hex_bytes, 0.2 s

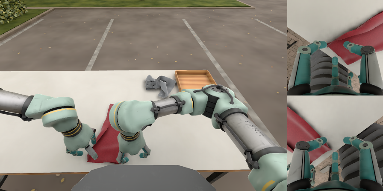R -40 522 209, 0 100 0, 27 0 -96, 51, tips 0 -34 147, 29 17 147, -29 17 146. L -213 527 222, 6 100 -1, 20 0 98, 52, tips 0 34 147, 29 -17 147, -29 -17 147. Base. Head 0 45. Camera 1398, 0 71 71, 100 0 0

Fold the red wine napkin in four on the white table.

7547EC8197F380377FA438008008008008008008008008007FF7D580E80D823956A24800800800800800800800800800800800800800800
